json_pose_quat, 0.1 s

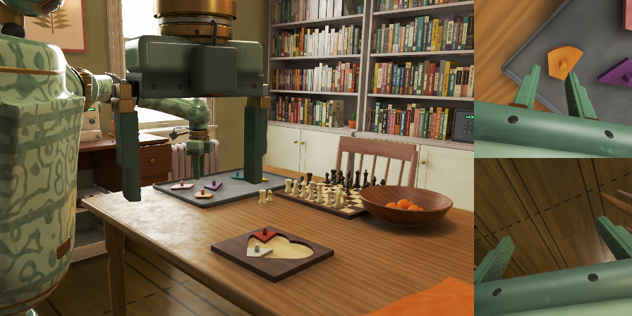R 443 -366 329, 0 -1 -100, 87 50 -1, 110. L 362 619 91, 0 -1 -100, 26 96 -1, 34. Base. Camera 476 -729 420, 1 98 -20, 100 -1 1
{"right": {"position": [0.443, -0.366, 0.329], "rotation": [0.000, 0.499, 0.866, -0.003], "gripper": 0.110}, "left": {"position": [0.362, 0.619, 0.091], "rotation": [0.003, 0.133, 0.991, -0.006], "gripper": 0.034}, "base": [0.000, 0.000, 0.000]}

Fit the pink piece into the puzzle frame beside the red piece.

{"right": {"position": [0.444, -0.367, 0.329]}, "left": {"position": [0.334, 0.666, 0.090], "rotation": [0.003, 0.063, 0.998, -0.001]}}
